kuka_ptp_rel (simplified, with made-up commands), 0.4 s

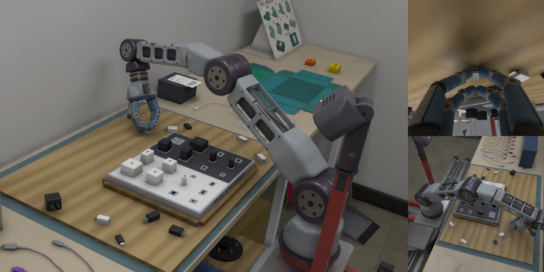R joints 10 52 50 11 106 112, 936 -68 38, -42 26 -87, -53 -85 0, 9, tips 18 -13 146, 18 12 146, -18 7 144, -18 -7 144. Torso joints 243. Base. Camera 108 1214 789, 39 -81 -45, -87 -48 11

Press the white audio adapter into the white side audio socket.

PTP_REL {A1 -1.84, A2 -9.31, A3 8.29, A4 -2.10, A5 -3.19, A6 -1.18}
GRIP(0.0)
SET_thumb({thumb_x 0.0, thumb_y -1.9, thumb_z 0.7})
SET_index({index_x 0.0, index_y 5.2, index_z 2.0})
SET_middle({middle_x 0.0, middle_y 4.5, middle_z 2.3})
SET_ring({ring_x 0.0, ring_y -4.5, ring_z 2.3})
